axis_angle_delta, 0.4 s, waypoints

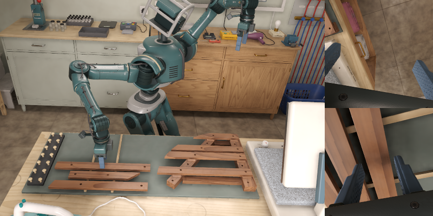R 79 -608 58, 0 0 -100, -50 87 0, 46. L 414 117 451, 1 0 -100, 0 100 0, 110. Base. Camera 708 -1306 952, -38 75 -55, 87 48 5

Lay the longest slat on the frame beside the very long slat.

right position: 0.0 -0.1 -2.1; rotation: -1.00 -0.05 0.00 0.1
base: 0.0 0.0 0.0
